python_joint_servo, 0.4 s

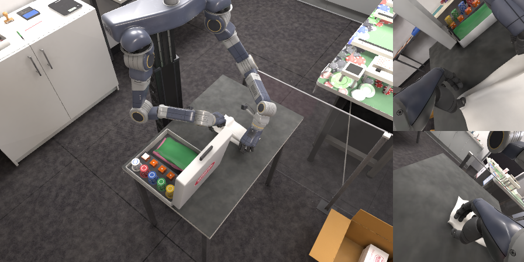R joints 59 9 -95 94 45 -77 -68, 290 37 25, -1 5 -100, -19 98 5, 24, tips 15 27 124, 23 66 125, 6 66 125, -10 40 66, -21 39 59. L joints 33 35 -64 70 60 -68 -60, 483 73 25, -1 5 -100, -19 98 5, 24, tips 15 -28 124, 24 -66 125, 6 -66 125, -10 -40 66, -21 -39 59. Torso joints 666. Base. Camera 1009 -620 1284, -48 36 -80, 62 79 -2
right.servo_j([1.030, 0.150, -1.651, 1.643, 0.787, -1.343, -1.189])
right.gripper.move(0.024)
right.move_thumb(0.015, 0.027, 0.124)
right.move_index(0.023, 0.066, 0.125)
right.move_middle(0.006, 0.066, 0.125)
right.move_ring(-0.010, 0.040, 0.066)
right.move_little(-0.021, 0.039, 0.059)
left.servo_j([0.572, 0.607, -1.118, 1.221, 1.051, -1.191, -1.051])
left.gripper.move(0.024)
left.move_thumb(0.015, -0.028, 0.124)
left.move_index(0.024, -0.066, 0.125)
left.move_middle(0.006, -0.066, 0.125)
left.move_ring(-0.010, -0.040, 0.066)
left.move_little(-0.021, -0.039, 0.059)
torso.move(0.666)
base.move(0.000, 0.000, 0.000)

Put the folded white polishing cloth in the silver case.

right.servo_j([1.009, 0.167, -1.633, 1.683, 0.757, -1.385, -1.150])
right.gripper.move(0.037)
right.move_thumb(0.015, 0.021, 0.124)
right.move_index(0.023, 0.073, 0.125)
right.move_middle(0.006, 0.073, 0.125)
left.servo_j([0.560, 0.602, -1.100, 1.230, 1.075, -1.179, -1.057])
left.gripper.move(0.037)
left.move_thumb(0.015, -0.021, 0.124)
left.move_index(0.024, -0.073, 0.125)
left.move_middle(0.006, -0.073, 0.125)
left.move_little(-0.022, -0.039, 0.059)
